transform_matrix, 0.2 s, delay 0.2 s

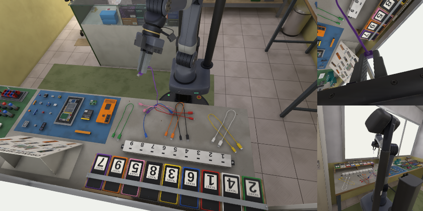R 459 -156 451, 60 -26 -76, 62 75 23, 15. Base. Camera 898 9 908, -52 -15 -84, -15 99 -8
matrix: -0.511 0.620 0.595 0.459 0.612 0.749 -0.255 -0.156 -0.604 0.234 -0.762 0.451; gripper: 0.015
base: 0.000 0.000 0.000

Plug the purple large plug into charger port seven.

matrix: -0.497 0.629 0.597 0.412 0.631 0.735 -0.248 -0.116 -0.595 0.254 -0.763 0.529; gripper: 0.000
